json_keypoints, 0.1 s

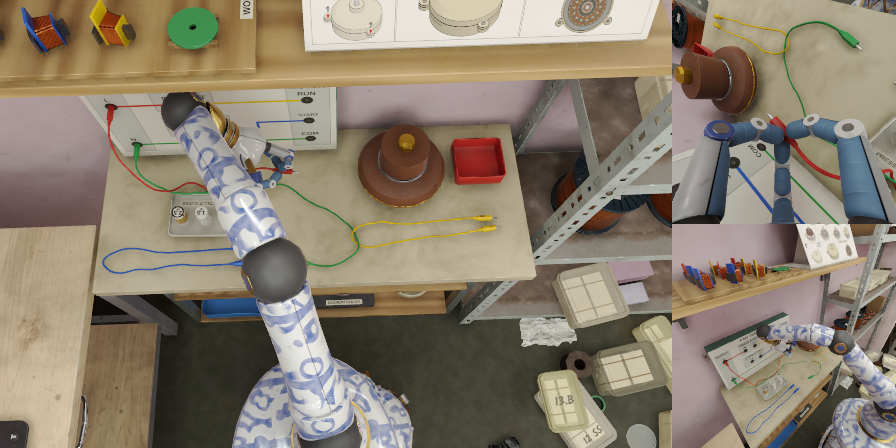R 568 30 141, -11 -57 -81, 13 80 -58, 7, tips 0 -9 128, 12 5 132, -12 4 132. Base. Camera 55 -16 1129, 36 -4 -93, -13 -99 -1
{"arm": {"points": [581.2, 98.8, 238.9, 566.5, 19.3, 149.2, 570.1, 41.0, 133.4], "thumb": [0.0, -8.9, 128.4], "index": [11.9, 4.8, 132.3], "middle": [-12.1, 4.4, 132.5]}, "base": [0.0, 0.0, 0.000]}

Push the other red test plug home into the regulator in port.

{"arm": {"points": [576.4, 117.7, 250.9, 575.7, 37.3, 161.3, 575.8, 53.2, 149.2], "thumb": [0.0, -7.5, 128.8], "index": [-0.1, 0.8, 124.3], "middle": [0.0, 0.4, 124.4]}, "base": [0.2, 0.0, 0.000]}
